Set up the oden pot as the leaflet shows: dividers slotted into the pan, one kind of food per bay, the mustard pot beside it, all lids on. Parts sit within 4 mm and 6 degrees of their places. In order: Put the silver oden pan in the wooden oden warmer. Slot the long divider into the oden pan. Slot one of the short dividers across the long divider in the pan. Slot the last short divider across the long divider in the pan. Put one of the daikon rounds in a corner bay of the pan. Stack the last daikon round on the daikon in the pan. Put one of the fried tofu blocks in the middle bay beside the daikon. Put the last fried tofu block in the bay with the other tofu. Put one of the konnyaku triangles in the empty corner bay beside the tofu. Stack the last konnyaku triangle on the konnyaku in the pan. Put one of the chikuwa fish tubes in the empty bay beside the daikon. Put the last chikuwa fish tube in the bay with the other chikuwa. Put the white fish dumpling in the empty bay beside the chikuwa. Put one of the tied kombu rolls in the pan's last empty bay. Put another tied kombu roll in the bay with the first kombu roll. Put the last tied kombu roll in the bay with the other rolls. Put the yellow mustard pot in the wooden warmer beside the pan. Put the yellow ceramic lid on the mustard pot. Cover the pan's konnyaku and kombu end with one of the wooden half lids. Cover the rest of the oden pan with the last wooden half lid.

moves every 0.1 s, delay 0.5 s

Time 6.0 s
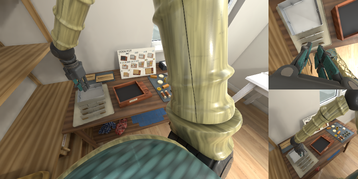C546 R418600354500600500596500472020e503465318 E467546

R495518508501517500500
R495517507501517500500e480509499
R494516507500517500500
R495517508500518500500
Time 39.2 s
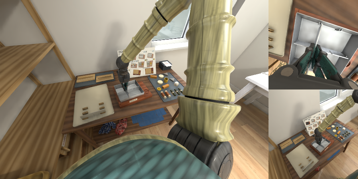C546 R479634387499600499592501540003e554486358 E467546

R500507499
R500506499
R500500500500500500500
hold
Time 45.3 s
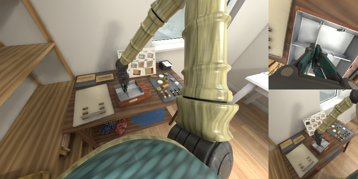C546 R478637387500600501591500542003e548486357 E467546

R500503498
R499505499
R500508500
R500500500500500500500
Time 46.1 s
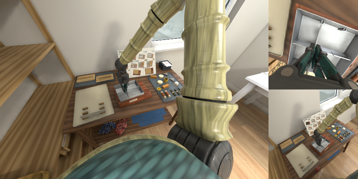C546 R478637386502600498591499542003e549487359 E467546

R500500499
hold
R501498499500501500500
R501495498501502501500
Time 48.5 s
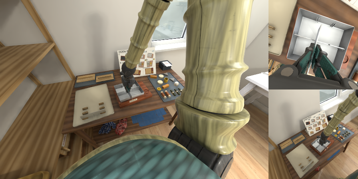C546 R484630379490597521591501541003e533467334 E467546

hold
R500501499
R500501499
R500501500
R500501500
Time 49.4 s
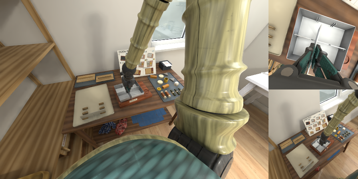C546 R485631379489597521591501541003e532467334 E467546

hold
hold
hold
hold
R500500500500500500510
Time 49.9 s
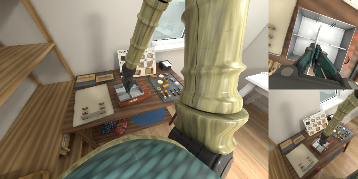C546 R485631379489597521591501541003e532467334 E467546

R500500500500500501507
hold
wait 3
R500500500499500499500
R500499499496500497500
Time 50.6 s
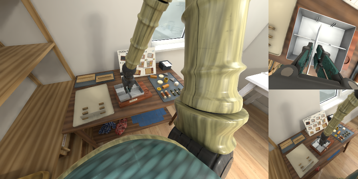C546 R485631379489597521591502541015e532467334 E467546

R500499498492500496500
R501500498489500496500
R501500498488500495500
R500500497488499495500
R499499498490499496500e523522521
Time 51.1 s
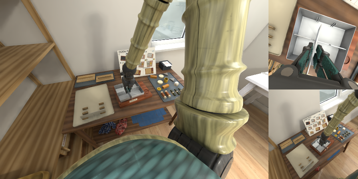C546 R485631379489597520591502541013e534467335 E467546

R500499499492500497500
R501500499495500498500
R500500499
hold
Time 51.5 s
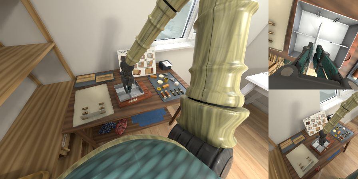C546 R485631379495600508592502540013e553477347 E467546

hold
hold
R500500500500500500487
hold
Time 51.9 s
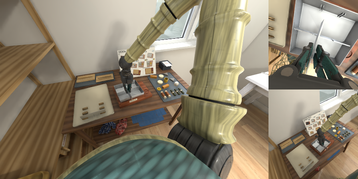C546 R485631378500600494591502541013e560484353 E467546

hold
hold
hold
hold
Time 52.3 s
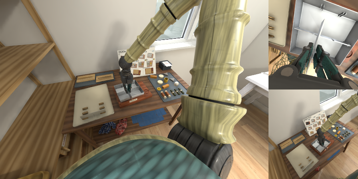C546 R485631378501600493591502541013e560484354 E467546

R500499499
R500497499
R499495500502501500500
R498493501503502500500
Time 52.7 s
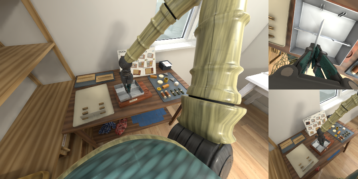C546 R485631378501600493591502541003e561484354 E467546

R495493504504504500500
R492495509504506501500
R489497513503507501500
R488499515502508500500e487501503
R489501514501508500500e488503505
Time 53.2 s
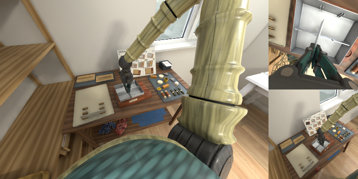C546 R485629378500600495592501540003e560483352 E467546

R491502510500506501500
R494501506
R498500502501501500500
hold
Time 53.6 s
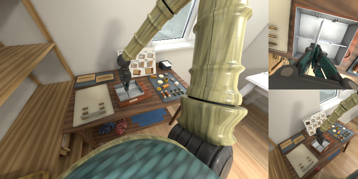C546 R481628382500600500595500531003e555479350 E467546

hold
hold
hold
hold
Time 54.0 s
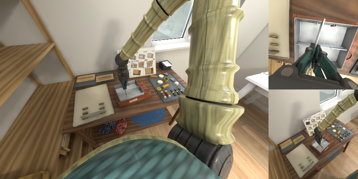C546 R478628386499600500597501524003e551481352 E467546

R500502499499500500500
R500504499499499501500
R500505500500497501500
R500505500500494500500
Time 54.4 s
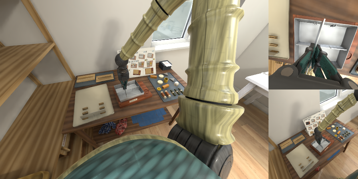C546 R478628387499600501597501524003e550480352 E467546

R500504500500490500500
R501505500500488500500
R501505500500492500500
R500505500500496500500
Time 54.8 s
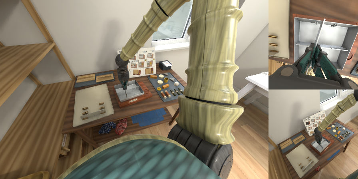C546 R478630386498600500597502525003e551481352 E467546

R499504500
R500503499e500503503
R500502499
R499501499
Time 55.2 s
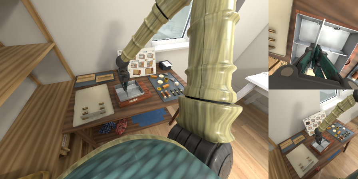C546 R479632387499600500592501539003e552484355 E467546

R498501499
R498501499
R498500499
hold
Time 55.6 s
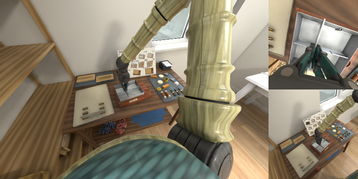C546 R479634387499600500591501541003e552485357 E467546

R499500499
hold
R501503500
R502504500
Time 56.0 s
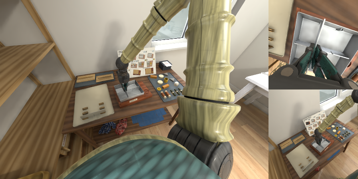C546 R478634386499600500591501540003e552485357 E467546

R501505500
R500505500
R500505500
R500505500
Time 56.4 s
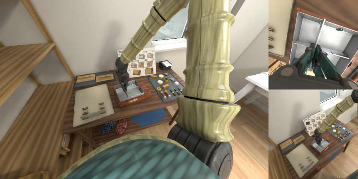C546 R478635386499600500591501541003e551485357 E467546

R500505500
R500505500
R500505500
R500505500
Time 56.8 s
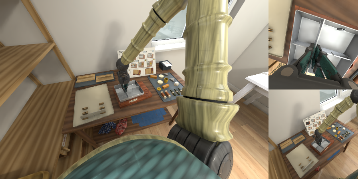C546 R478637386499600500591502540003e550486358 E467546

R500505500
R500505500
R500505500
R500505500e499504503
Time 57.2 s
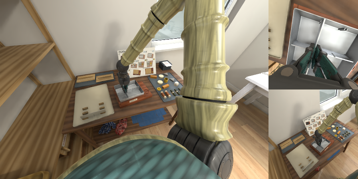C546 R478640386499600500591502540003e549487359 E467546

hold
hold
hold
R500500499500500500512
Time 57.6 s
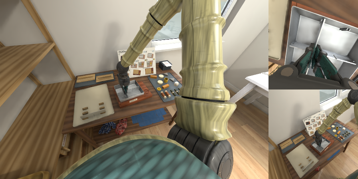C546 R478642386499600500591502541003e547488360 E467546

hold
hold
hold
R500499500
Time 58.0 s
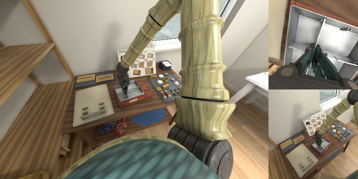C546 R478643387498600500591501541003e546489360 E467546

R500493500
R500485499
R499474498500501500500
R496466497500502500500e517487486
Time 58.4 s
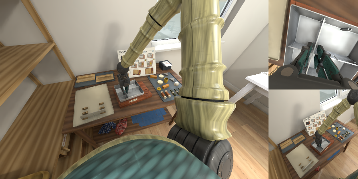C546 R478643386498600500591501541018e546489360 E467546

R488471490499507499500e502486486
R479484483499513499500e480485485
R474493480500517499500e468486486
R476498481500518499500e467488487
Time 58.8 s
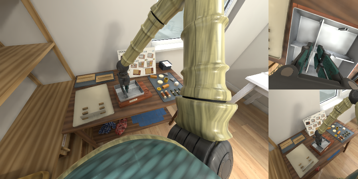C546 R478640386498600500591501541018e548487359 E467546

R480500482500517500500e467490488
R480501483500517501500
R478501483499518500500
R478500482499518500500
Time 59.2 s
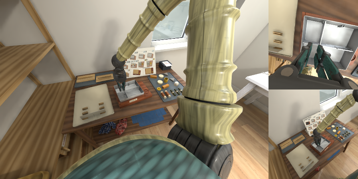C546 R473628382499600500595501530018e548481352 E467546

R479500482500517500500
R479500483500517500500
R479500483500518500500e473496484
R479500483500518501500
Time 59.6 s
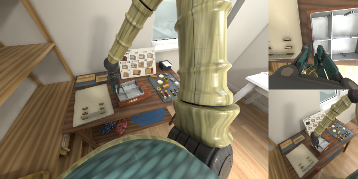C546 R462628373499600500600501500018e532476346 E467546

R479500482500517501500
R479500482500517500500
R478500483500518500500
R478500483499518500500
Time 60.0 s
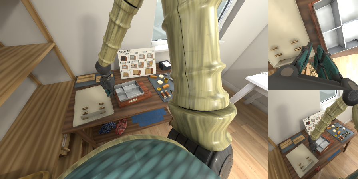C546 R452628365500600500596500472018e517472339 E467546

R479500482499517500500
R479501482500517500500e477500482
R479501483500518500500
R479500483500518500500
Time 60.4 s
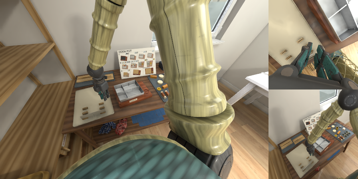C546 R443628358499600500585501447018e505470330 E467546

R479500483500517500500
R478501482500517501500
R476506480500516501500
R476510480500513500500e474508484
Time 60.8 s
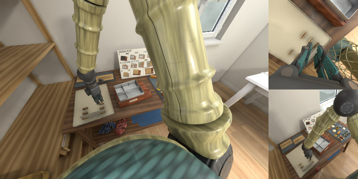C546 R434629351500600500570500429018e493470321 E467546

R483513486500507500500e483510498
R492514493e492509509
R498509498499501501500e498506510
Re501502505
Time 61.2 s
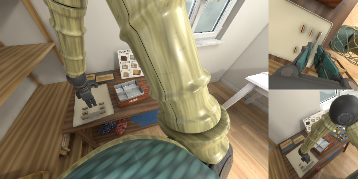C546 R424629343499600500548500412018e482471311 E467546

R500500499500500500500
hold
R501501501
R503506502
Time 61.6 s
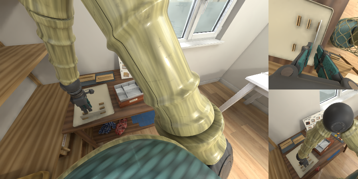C546 R417635336500600500537500407018e474475308 E467546

R505513502
R506521502e491511511
R506526502501499500500e491515518
R505525501e491515516
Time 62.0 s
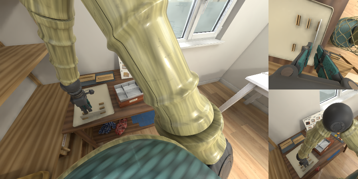C546 R417635336499600500536500407018e474475309 E467546

R503519500
R501513500
R501510500
R500506500
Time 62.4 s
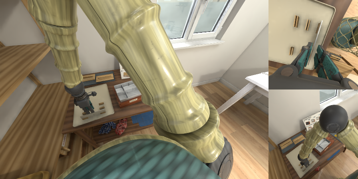C546 R418641337499600500536500407018e472478312 E467546

hold
hold
hold
R500500500500500500482
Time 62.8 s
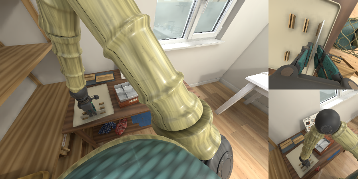C546 R420650338499600500537500407018e468483317 E467546

hold
hold
hold
R500499500
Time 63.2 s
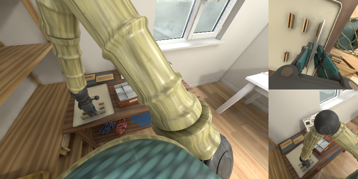C546 R420651338499600500537501407018e467484317 E467546

R500493500
R500486500
R500478500
R501472501500498499500
R505463504500494499500e530478499
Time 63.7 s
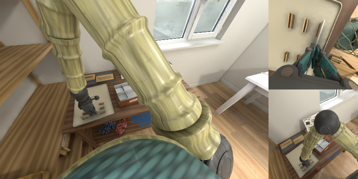C546 R420651338499600500537501407003e467484317 E467546

R511457507499490500500e541475504
R517461513499486500500e545478509
R522469517500483500500e545484515
R526477520500482500500
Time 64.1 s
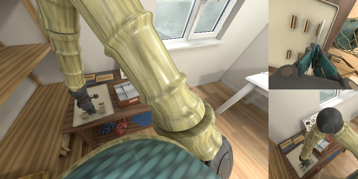C546 R420647338499600500537501407003e470481315 E467546

R529483522500482499500
R531487524500482499500
R532491524500482499500e541500524
R532495524500482500500
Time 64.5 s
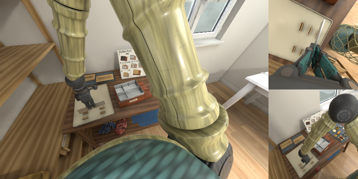C546 R423631340499600500547501412003e486471316 E467546

R532498525500482500500
R532499525500482499500
R532500524500482499500e539508521
R533501524501482500500e541509521
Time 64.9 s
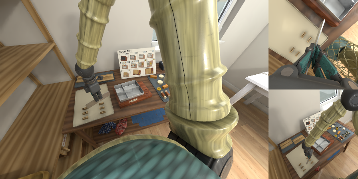C546 R437620351499600500572501431003e506467324 E467546

R533501525501482500500e541510519
R532500525500482500500
R532500525500482499500
R532500526501482499500e541514513
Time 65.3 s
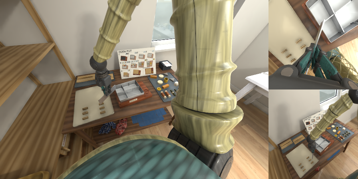C546 R452619362499600500589501454003e524468335 E467546

R532501525501483500500
R533501525500482500500
R533501526500483500500e542518510
R531508525501486500500e534518510
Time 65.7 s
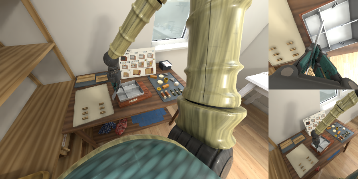C546 R467619373499600500598501480003e544473344 E467546

R528516522501490499500e523517511
R517518513500495499500
R506516505
R501509501
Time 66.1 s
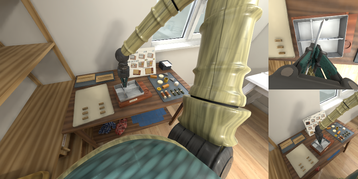C546 R482620385499600500600501508003e564480349 E467546

R499502499501500500500
hold
R500499500
hold
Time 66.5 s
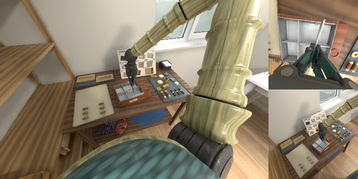C546 R494626394499600499597501524003e575488354 E467546

R500502500
R500504499500500499500
R500505499500498499500
R500504500500496500500
